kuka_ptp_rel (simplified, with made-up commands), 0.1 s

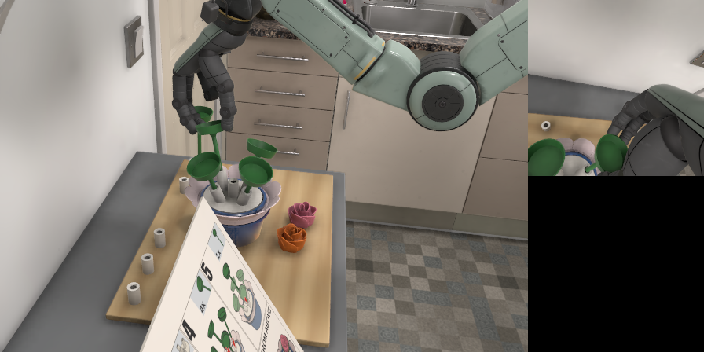R joints -6 36 87 -2 -104 21, 708 87 198, -29 17 -94, 92 -23 -32, 48, tips 19 22 148, 31 88 150, 8 89 150, -13 51 67. Torso joints 788. Camera 359 838 603, 27 -81 -52, -94 -34 5

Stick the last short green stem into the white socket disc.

PTP_REL {A1 -0.14, A2 -0.39, A3 -0.19, A4 -0.05, A5 0.57, A6 0.14}
GRIP(32.7)
